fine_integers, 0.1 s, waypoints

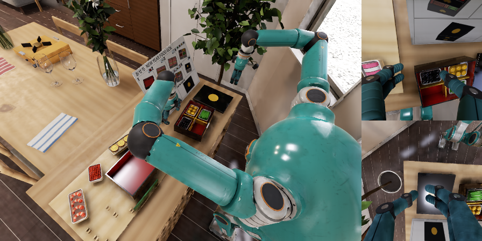R 429 -339 144, -1 0 -100, -23 97 0, 13, tips 0 -16 145, 12 15 147, -12 15 147. L 547 47 103, 0 -14 -99, 4 -99 14, 73, tips 0 46 146, 12 -45 147, -12 -44 147. Base. Camera 184 463 777, 36 -49 -79, -77 -64 4
42908,-33860,14369,3708,-31116,-53,1327,0,-1566,14510,1151,1457,14666,-1152,1487,14666,54711,4652,10285,29986,559,-1,7311,0,4566,14556,1152,-4484,14683,-1151,-4427,14651,0,0,0

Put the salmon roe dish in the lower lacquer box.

42900,-33897,14330,3709,-31114,-40,1309,0,-1575,14508,1151,1468,14662,-1151,1599,14696,57304,19910,10430,30462,-2527,-172,7160,0,4464,14556,1151,-4396,14683,-1152,-4366,14677,-44,-12,1
